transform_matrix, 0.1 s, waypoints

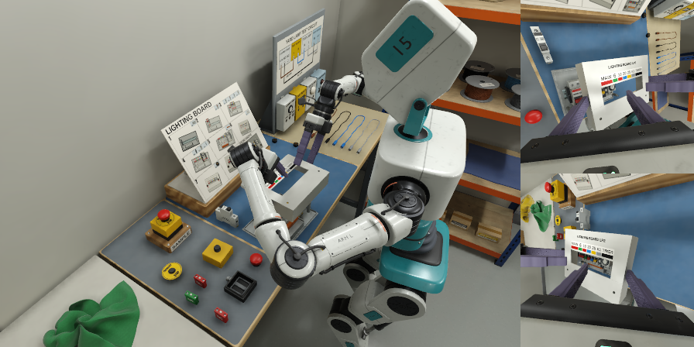R 379 -12 185, 12 53 -84, -19 -81 -55, 91. L 416 153 187, -12 -54 -83, -18 -81 55, 91. Base. Camera 111 895 926, 33 -69 -65, -91 -42 -2
right matrix: 0.974 -0.193 0.122 0.379 -0.228 -0.814 0.534 -0.012 -0.004 -0.548 -0.837 0.185; gripper: 0.091
left matrix: 0.976 -0.182 -0.122 0.416 -0.219 -0.812 -0.540 0.153 -0.001 0.554 -0.833 0.187; gripper: 0.091
base: 0.000 0.000 0.000

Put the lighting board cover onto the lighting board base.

right matrix: 0.972 -0.194 0.134 0.389 -0.236 -0.795 0.559 0.043 -0.001 -0.575 -0.818 0.171; gripper: 0.090
left matrix: 0.974 -0.187 -0.129 0.422 -0.227 -0.799 -0.557 0.197 0.001 0.571 -0.821 0.171; gripper: 0.090
